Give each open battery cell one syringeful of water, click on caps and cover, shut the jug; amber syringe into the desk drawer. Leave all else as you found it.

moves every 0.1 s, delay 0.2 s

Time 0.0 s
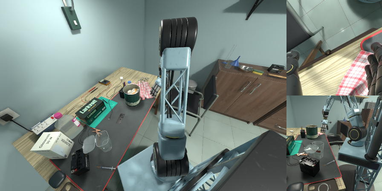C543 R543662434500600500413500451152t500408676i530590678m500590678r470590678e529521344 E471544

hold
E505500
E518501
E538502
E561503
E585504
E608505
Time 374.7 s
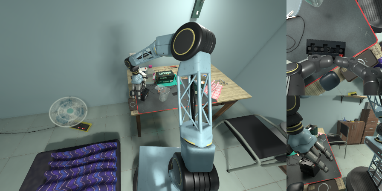C548 R497657406529595484456499410001t500486658i530608669m500510660r470608669e543534341 E502548

hold
hold
hold
R502505498
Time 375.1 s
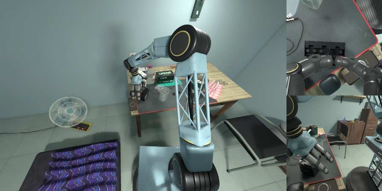C548 R497658406530594483455499411001t500486658i530608669m500510660r470608669e542535342 E502548

R504509497
R506511497
R505509498
R503506499
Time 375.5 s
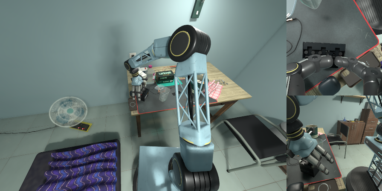C548 R498661405530594483455499411001t500486658i530608669m500510660r470608669e542535343 E502548

hold
hold
hold
hold
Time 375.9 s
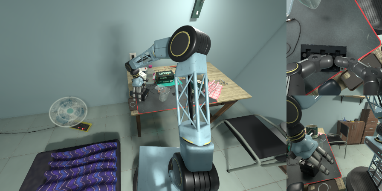C548 R499663405530594483455499411001t500486658i530608669m500510660r470608669e543535343 E502548

R500501500
R500502500
R499503500
R499503500
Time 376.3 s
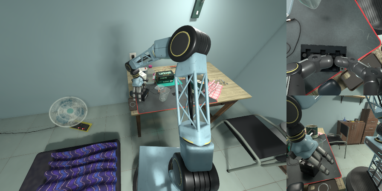C548 R499663405530594483455499411001t500486658i530608669m500510660r470608669e543536343 E502548

R500500500
hold
hold
hold
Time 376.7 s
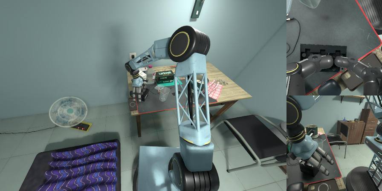C548 R499663405530594483455499411001t500486658i530608669m500510661r470608669e542536343 E502548

hold
hold
R501500499
R502500499500500501500
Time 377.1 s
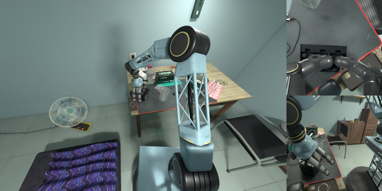C548 R499663405530594483455499411001t500486658i530608669m500510661r470608669e542536343 E502548

R502500499
R502500499500500501500
R502500499502500505500
R502500499505500510500
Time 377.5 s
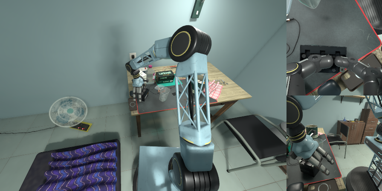C548 R499663404529594483455498411001t500486658i530608669m500510661r470608669e543535343 E502548

R502500499506500512500
R502500499506500512500
R502500499506500513500
R502500499506501513500
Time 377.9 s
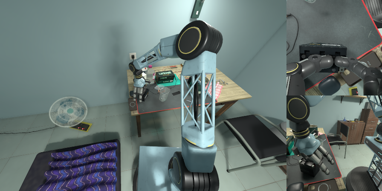C548 R500664404516598490455498411001t500486658i530608669m500511661r470608669e550530338 E502548

R501500499504500509500
hold
hold
R500500500
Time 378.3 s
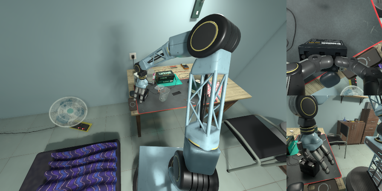C548 R500664404504600496455498411001t500486658i530608669m500510661r470608669e556527333 E502548

hold
hold
Rt500501499m500498499
Rt500500499m500499500
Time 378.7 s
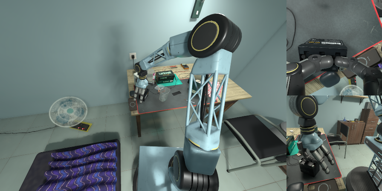C548 R500664404504600496455498411001t500486658i530608669m500510661r470608669e556527333 E502548

Rt500499500m500501500
Rt500499500
Rt500498500m500502500
Rt500496500i500507495m500505500r500507495
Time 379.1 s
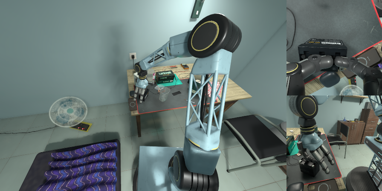C548 R500664404504600496455498411002t500485658i530608669m500511661r470608669e556527333 E502548

Rt500496500i500510493m500505499r500512492
Ri500510493r500513491
Rt500499500i500507495m500502500r500509493
Ri500505496r500505496
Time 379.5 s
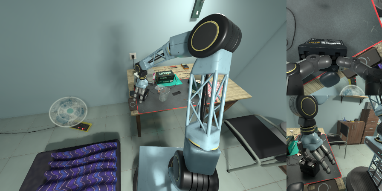C548 R500664404504600496455498411011t500482658i530617663m500516660r470619662e556527333 E502548

Ri500505497r500503497
Ri500504497
Ri500503498r500503497
hold
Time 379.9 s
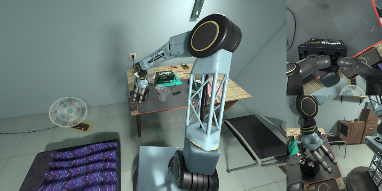C548 R500664404504600496455498411012t500481658i530623658m500516660r470622660e556527333 E502548

hold
R499497497499500502500
R498494494497501504500
R497494491495501506500
